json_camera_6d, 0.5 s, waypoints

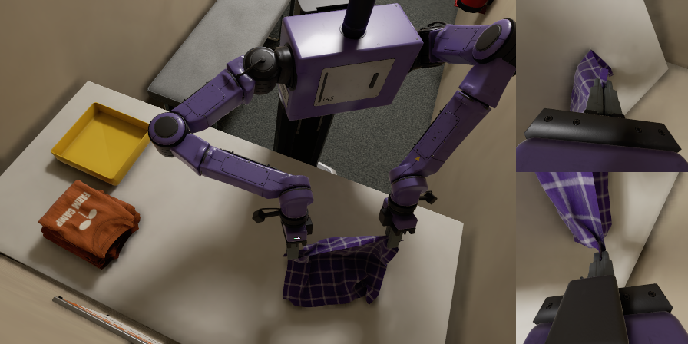R 92 217 942, 3 81 59, 12 58 -81, 2. L 367 191 964, 3 81 58, 12 58 -81, 6. Base. Camera 1093, 2 -49 -87
{"right": {"position": [0.092, 0.217, 0.942], "rotation": [0.992, -0.095, 0.078, 0.119, 0.579, -0.806], "gripper": 0.002}, "left": {"position": [0.367, 0.191, 0.964], "rotation": [0.992, -0.100, 0.081, 0.124, 0.577, -0.807], "gripper": 0.006}, "base": [0.000, 0.000, 0.000]}

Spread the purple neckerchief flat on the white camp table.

{"right": {"position": [0.090, 0.198, 1.018], "rotation": [0.991, -0.104, 0.083, 0.128, 0.579, -0.805], "gripper": 0.004}, "left": {"position": [0.365, 0.168, 1.043], "rotation": [0.990, -0.108, 0.086, 0.132, 0.577, -0.806], "gripper": 0.007}, "base": [0.000, 0.000, 0.000]}
